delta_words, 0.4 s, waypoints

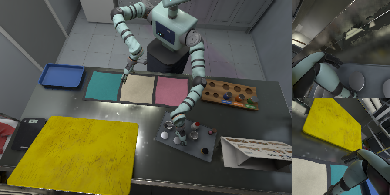R -105 861 573, 0 100 0, -68 0 -73, 81, tips 13 -10 103, 18 89 104, 3 90 105. L 227 985 183, 0 100 -1, -47 1 88, 68, tips 13 1 104, 18 -80 105, 4 -80 105. Base. Camera 1055, 1 90 44, 100 -1 0

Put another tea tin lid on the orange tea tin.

R right 0 tipaway 0 L down 55 close 1t500500500i500500500m500500500 B500500500
